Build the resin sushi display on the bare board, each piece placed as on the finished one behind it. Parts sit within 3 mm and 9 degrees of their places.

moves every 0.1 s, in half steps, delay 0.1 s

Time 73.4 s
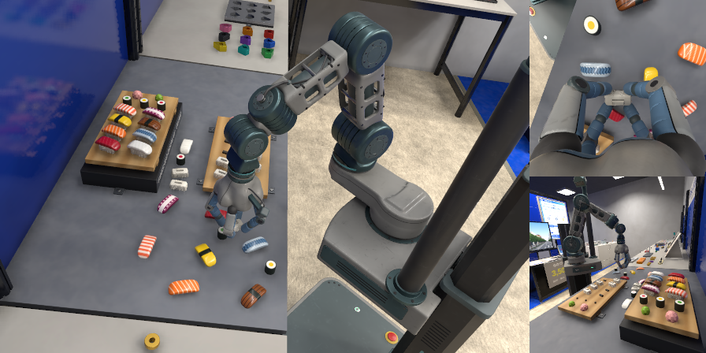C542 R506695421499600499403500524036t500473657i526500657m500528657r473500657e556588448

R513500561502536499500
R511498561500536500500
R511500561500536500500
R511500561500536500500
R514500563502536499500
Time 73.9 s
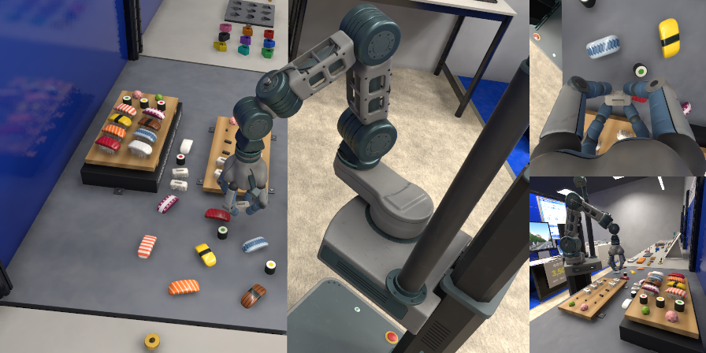C542 R509695437500600500417500556036t500473657i526500657m500528657r473500657e562586456

R515500567502536499500
R514500569500536500500
R512500572500536500500
R516500575502536499500
R516504575502532499500
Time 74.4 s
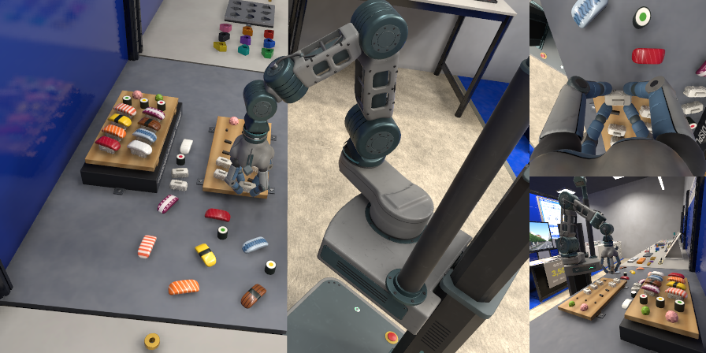C542 R513695456500600500440500580036t500473657i526500657m500528657r473500657e568585463

R515508573500530500500
R509518556501522502500
R507522534501514502500
R503516516
R502506506
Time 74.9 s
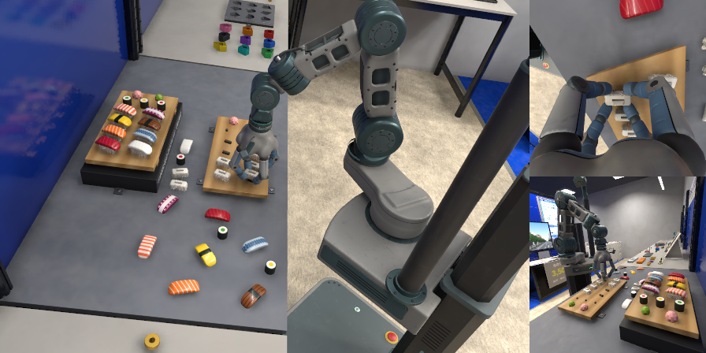C542 R516699470500600500458500591036t500473657i526500657m500528657r473500657e570586468

hold
hold
R499502498500498500500
R499506496
R501510497500498500500e495506504
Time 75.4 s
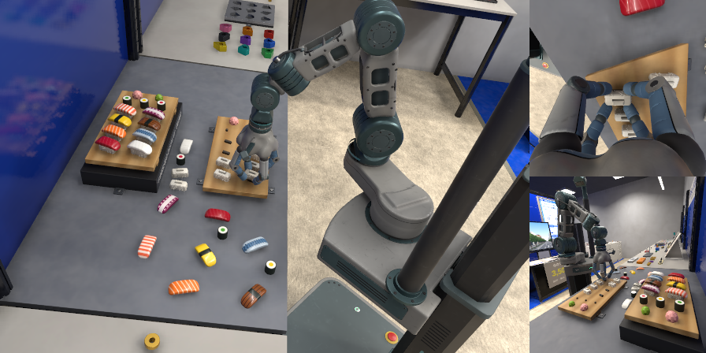C542 R516700470500600500458500591036t500473657i526500657m500528657r473500657e569586469

R502514499e494508506
R502512499i490500496m499489496
R499510498m499489496
R498506501m499489496
Rm499489496
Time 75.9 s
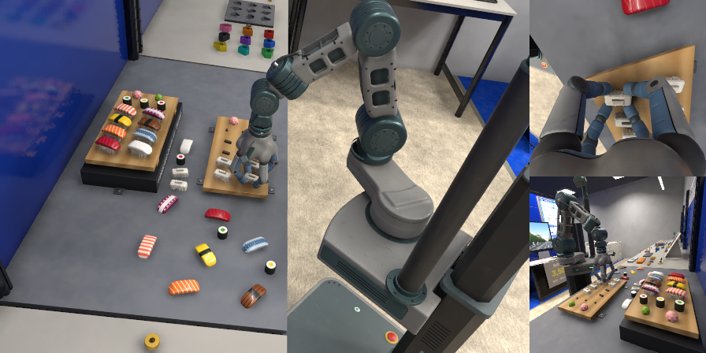C542 R516703470500600500457500590035t500474657i526500657m500528657r473500657e568587469

Rm499489496
Rm499489496
Rt500505498i492500497m499492497r509500496
R500502500t500502499i497500499m500497499r503500499
Rt500499500i501500500m500501500r499500500
Rt500497500i503500500m500503500r497500500
Rt500495500i505500500m500505500r495500500
Rt500492500i508500500m500508500r493500500
R500500500i508500500r493500500
Ri505500500m500503500r496500500
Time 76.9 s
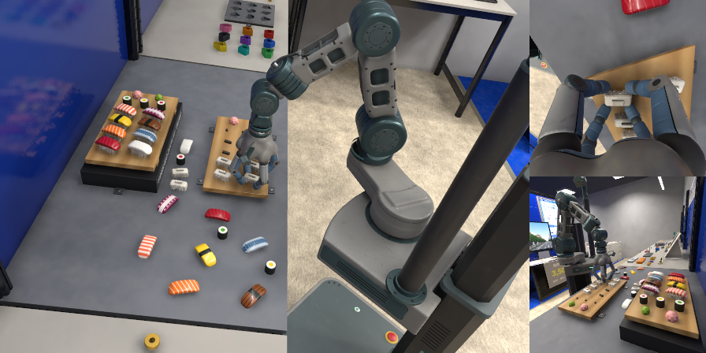C542 R516703470500600500457500590046t500468657i531500657m500533657r468500657e567587469

R500496500i502500500r499500500
R499476496
R493458485
R483464453
R470480419499502498500
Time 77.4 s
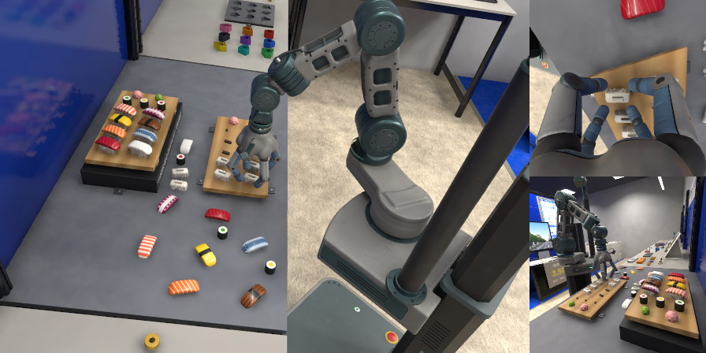C542 R515698469499600500457500590053t500464657i536500657m500536657r464500657e570586469

R462490401
R463496396500502500500
R465502396500502500500
R463506396500504500500
R464514407
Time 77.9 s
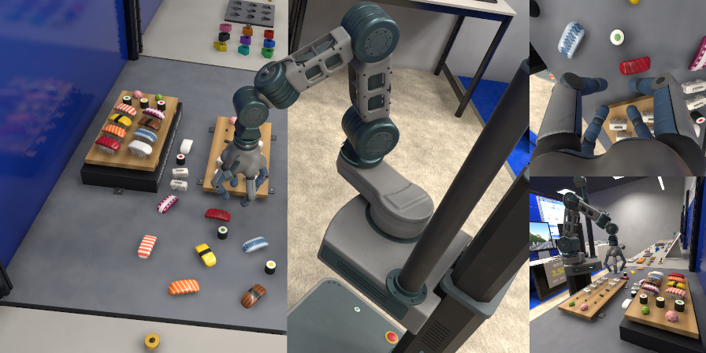C542 R506696444500600500459500591053t500464657i536500657m500536657r464500657e561587459

R471522421
R480530443
R486530464
R495520485
hold
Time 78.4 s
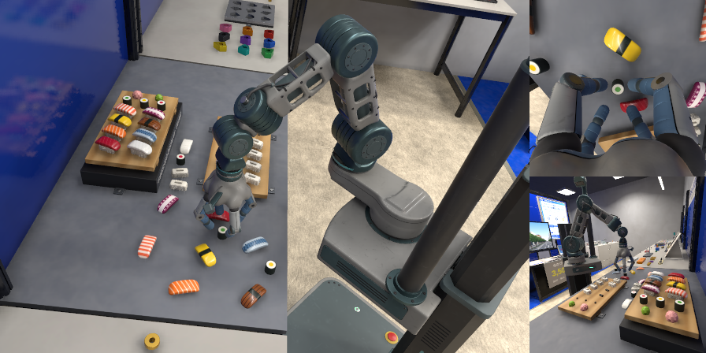C542 R499702425500600501460500592053t500464657i536500657m500536657r464500657e549590447

hold
hold
R498502501498502501500t500504500i496500500m500496500r504500500
R498506501
R501514502r504500500
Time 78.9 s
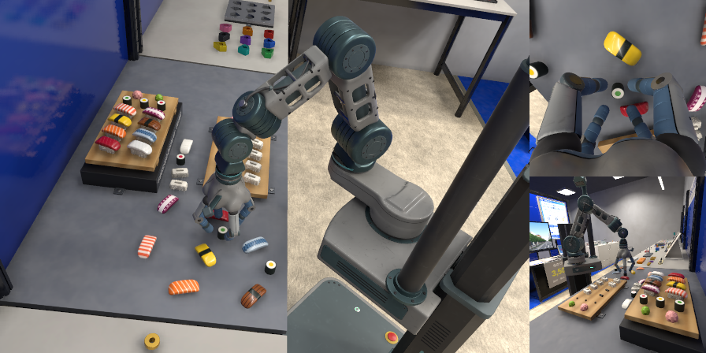C542 R499703424500600500461500592052t500464657i536500657m500536657r465500657e549590447

R501522502t500504500i496500500m500496500r504500500
R500524500i496500501
R500522500t500501499i497500499r503500499
Rt500504499i492500498m500493498r508500498
Rt500501500i498500499m500499500r501500500
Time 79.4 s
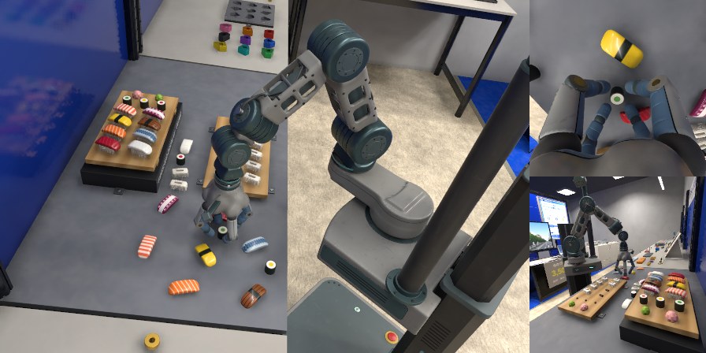C542 R499708425500600500461500592041t500470657i530500657m500530657r470500657e546592446

R500500500t500503500i495500499m500495499r505500499
Rt500497501i503500501m500503501r497500501
Rt500501500i498500500m500498500r503500500
Rt500503501i498500501m500498501r502500501
R500502500t500503501i498500501
Rt500503501i498500501m500497501r503500501
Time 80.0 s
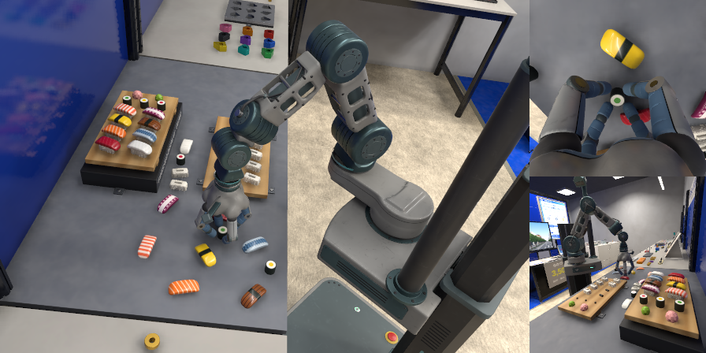C542 R499709425500600500461500592034t500473657i525500657m500526657r475500657e546592446

Rt500505500i497500501m500496501r504500501
Rt500506499i496500500m500496500r504500500
R502498499t500506500i495500500m500495500r505500500
R501482502t500505500i495500500m500495500r505500500
R500462506t500501500i499500500m500499500r501500500
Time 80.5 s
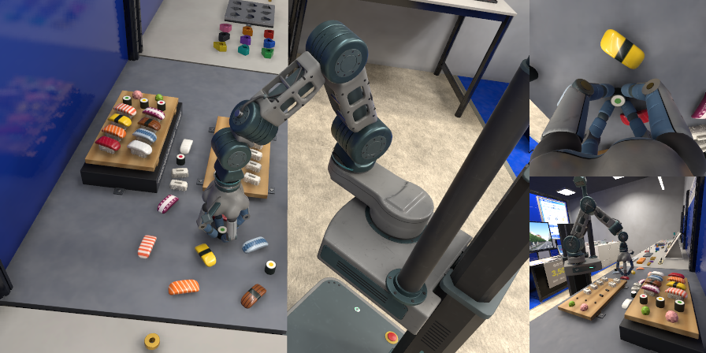C542 R499708425500600500461500592023t500479658i522500658m500521658r479500658e546592446

R498444528t500503498i494500497m500495497r506500497
R498434553t500506496i489500494m500490494r511500494
R496442579t500508495i487500493m500487493r513500493
R495458596t500507496i488500494m500489495
R494474607
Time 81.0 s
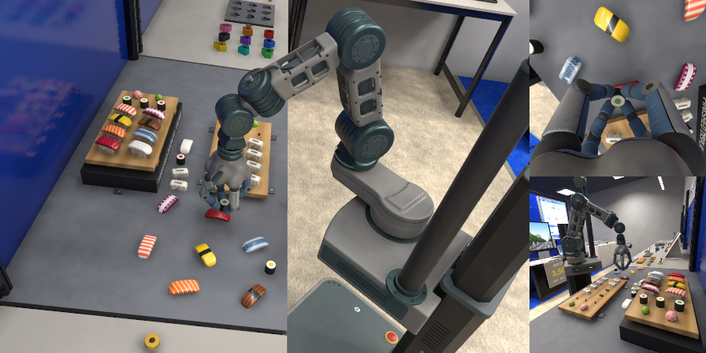C542 R498694438500600499461500592021t500480657i520500657m500520657r481500657e555588454

R496486611
R496494611
R496498611
R494500611
R494500613
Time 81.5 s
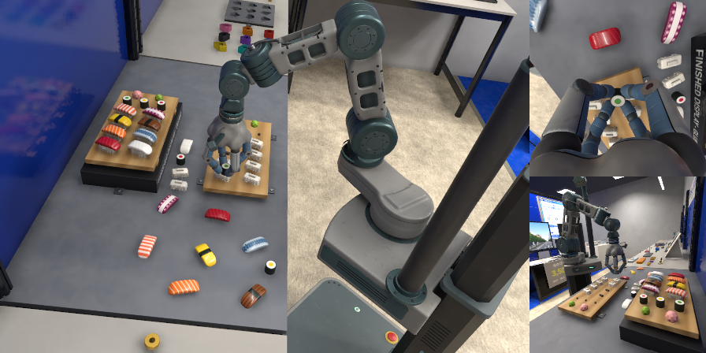C542 R497691468500600499461501592021t500480656i520500657m500520657r481500657e559588465

R496502613e498516547
R496500611
R496500611
R493500609
R494502611
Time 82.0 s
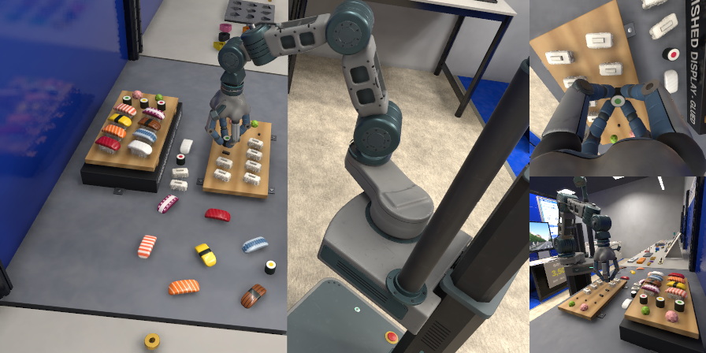C542 R495691498500600499461501592021t500480656i520500657m500520657r481500657e557592478

R496504611
R496514600
R495524583
R497532558
R497534530
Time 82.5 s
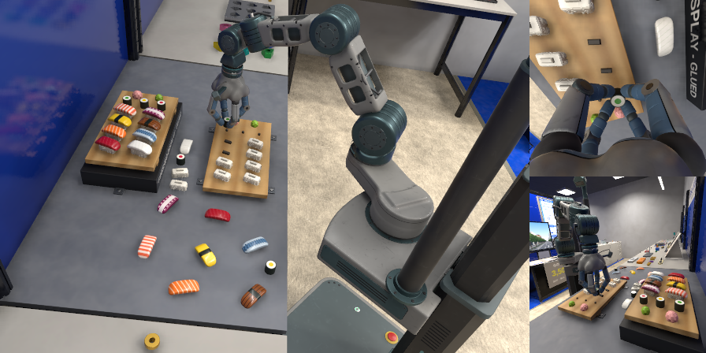C542 R494695524500600499461501592021t500480656i520500657m500520657r481500657e552600491

R499522511
R501508502
R500500500
hold
hold
R502504499
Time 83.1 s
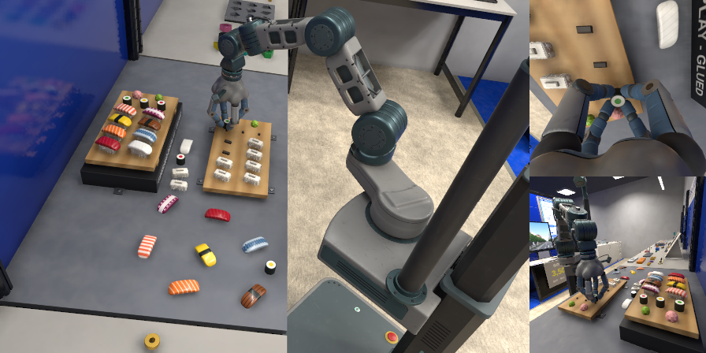C542 R494699527500600499461500592021t500480656i520500657m500520657r481500657e550603493

R502508499
R500510500
R500512500
R500512500
R500512500
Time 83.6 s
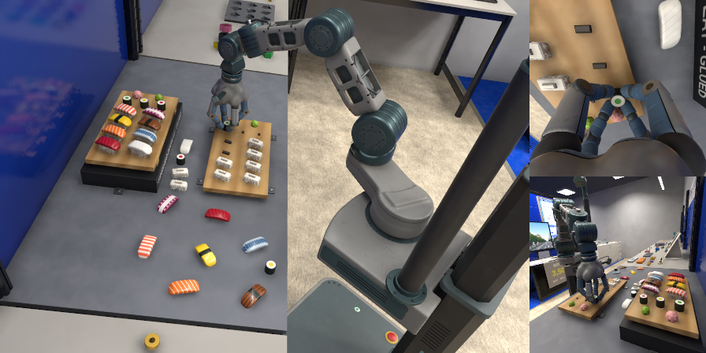C542 R494701526500600499461500592021t500480656i520500657m500520657r481500657e550603494

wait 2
Rt500505498i491500496m500492496r509500496
Rt500502500i497500499m500497499r503500499
Rt500499500i501500500m500501500r499500500
Rt500497500i503500500m500503500r497500500
Rt500495500i505500500m500505500r495500500
Rt500492500i507500500m500507500r492500500
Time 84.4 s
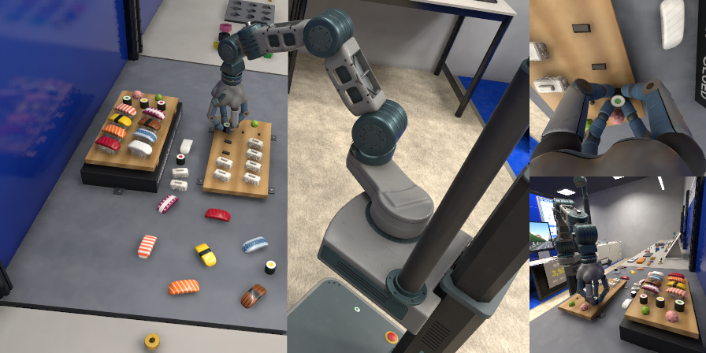C542 R494702526500600500461500592024t500479657i522500657m500521657r479500657e549604494

R500498500t500495500
Rr496500500
R500496500
R501476497
R505456488500498500500
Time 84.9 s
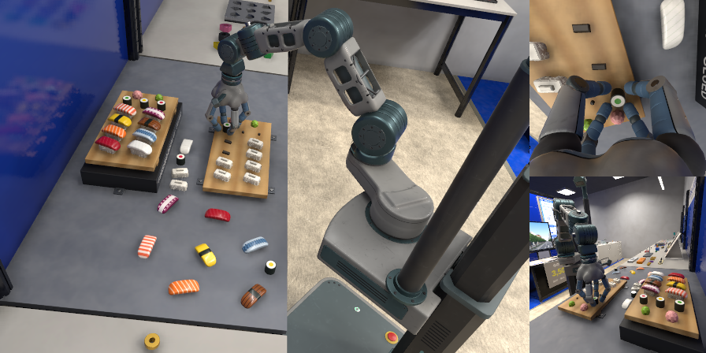C542 R494702526500600499461500592037t500472657i528500657m500528657r472500657e549604494

R513456454t500499500
R522468419500496500500t500499501
R527482401500494500500
R530492396499494498500
R529500394499494498500e537474457
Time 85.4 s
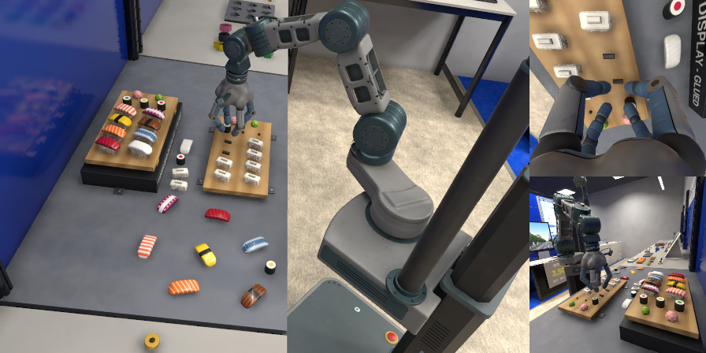C542 R498693512499600500458500591038t500471657i529500657m500528657r472500657e557594485

R529500394499494498500
R532500395498494501500
R528500392498494501500
R528500392499494498500
R529500394499492498500
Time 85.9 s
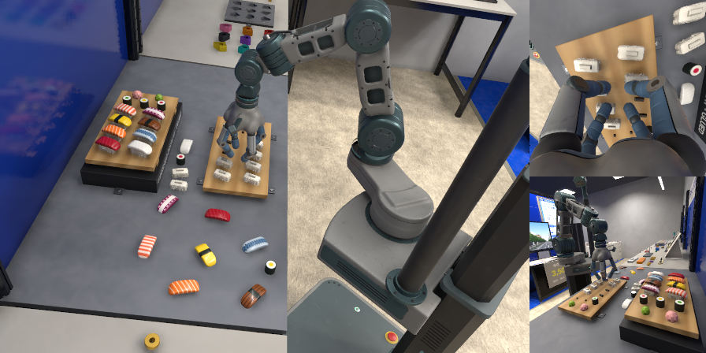C542 R506693483499600500453499588038t500471658i529500657m500528657r472500657e566588473

R529500394497492499500
R529500394497492499500
R531500393499492498500
R531500393500494500500
R529498394498494501500
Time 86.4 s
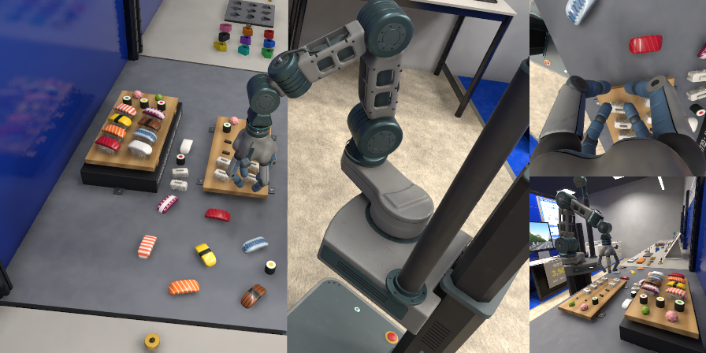C542 R514693454500600500447500585038t500471658i529500657m500528657r472500657e571585464

R529498394497492499500
R529500394499492498500
R529502394500494500500
R529506394500494500500
R528510397497494499500
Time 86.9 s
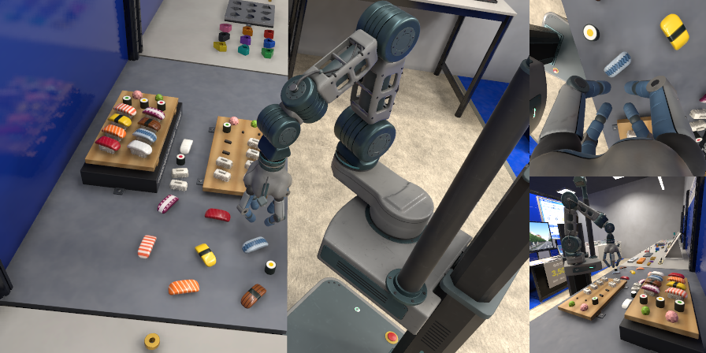C542 R522693425499600501442499581038t500471658i529500657m500528657r472500657e571584456

R524522406497494499500
R521532422
R516536446500498500500
R509536470500498500500
R505524488
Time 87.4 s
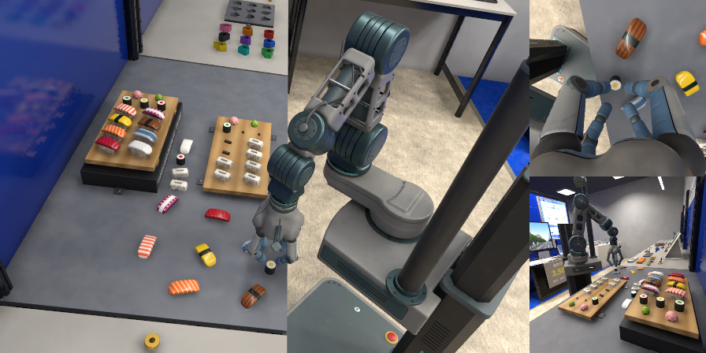C542 R529700403500600501439499579038t500471658i529500657m500528657r472500657e563585443

hold
hold
hold
R499512503498500501500r499500500
R499526503
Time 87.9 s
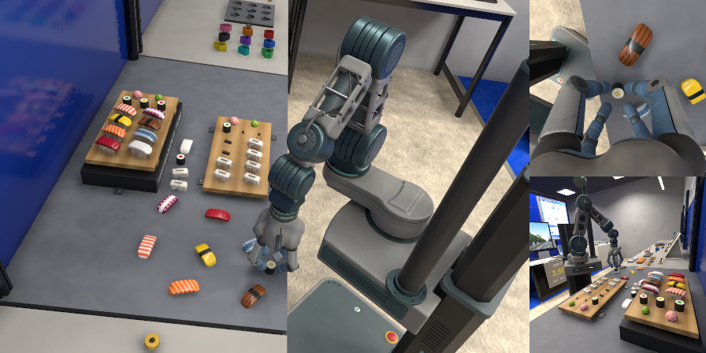C542 R529703401500600500438500579038t500471658i529500657m500528657r472500657e561586440

R501528502e489512491
R500522500
R501512502
hold
hold
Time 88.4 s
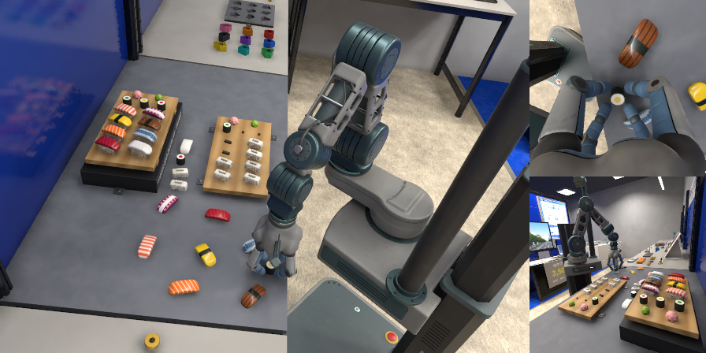C542 R529708402500600500438500579038t500471658i529500657m500528657r471500657e559588438

hold
R500502500t500506500i495500500m500496500r505500500
hold
R500502500r505500500
Rt500506499i495500500m500496500r505500500
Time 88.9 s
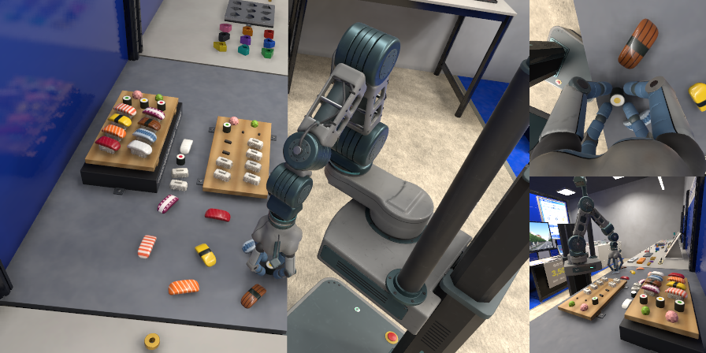C542 R529709401500600500438500579032t500475658i526500657m500526657r474500657e558588437

Rt500506500i495500500m500496500r505500500
R500496500i495500500m500496500r505500500
R500480500t500499500i495500500m500501500r505500500
R499462504t500502499i497500499m500498499r503500499
R496444527t500505497i493500496m500493497r507500496
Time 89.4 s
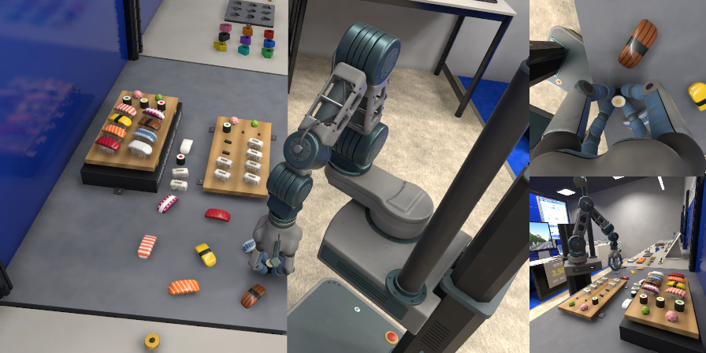C542 R529707401500600500438500579024t500480658i521500658m500523658r479500658e559587438

R490436554t500509496i489500494m500488495r511500494
R486444580i487500493m500487494r512500493
R482458596m500488495
R481474605i488500495r511500495
R480486609i489500495
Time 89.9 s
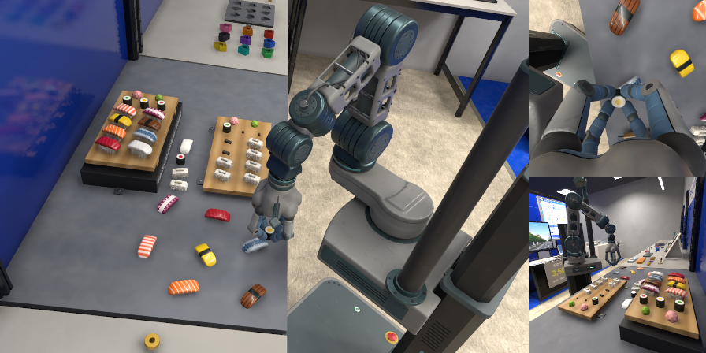C542 R526693417500600499438500579021t500482657i520500657m500522657r480500657e570584455

R480494609
R480498609
R480500609
R479502610
R481500611
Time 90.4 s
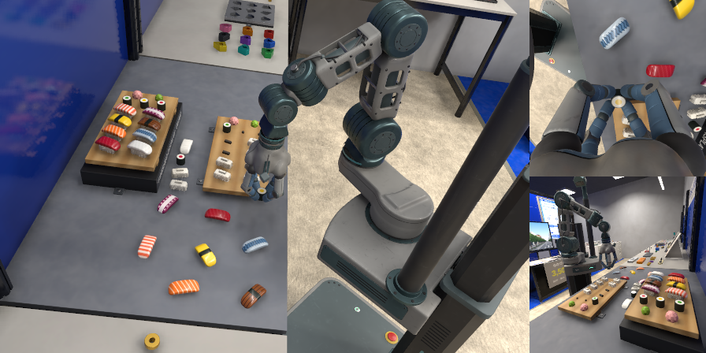C542 R521691447500600499438501579021t500482657i520500657m500522657r480500657e577584464

R481500611
R480500609
R480500609
R480500609
R481500611
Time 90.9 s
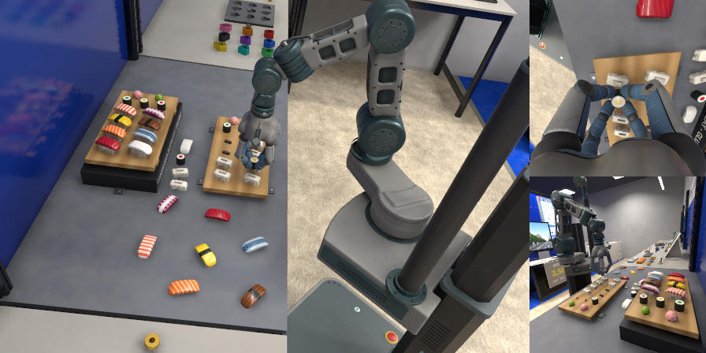C542 R515691477500600499438501579021t500482657i520500657m500522657r480500657e575585471

R481500611
R480500609
R480502609
R482504607
R483514598
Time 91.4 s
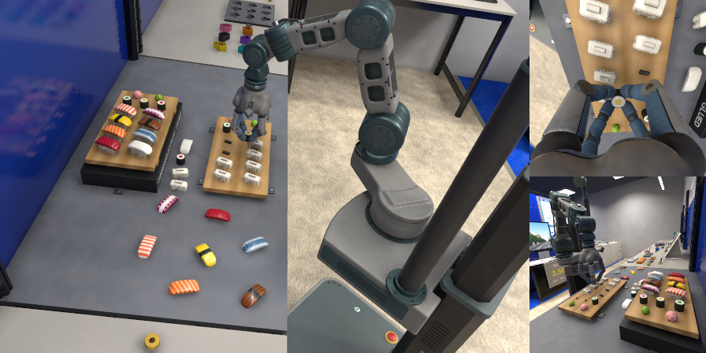C542 R510691507500600499438501579021t500482657i520500657m500522657r480500657e567590482

R485524585
R489532558
R495534531
R497522509m500487494
R498508501
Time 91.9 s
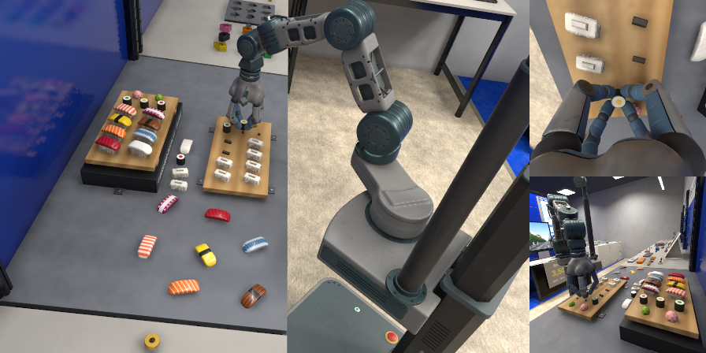C542 R507698526500600499438501579021t500482657i520500657m500522657r480500657e560597492

hold
hold
R503504497
R505508496
R503510497
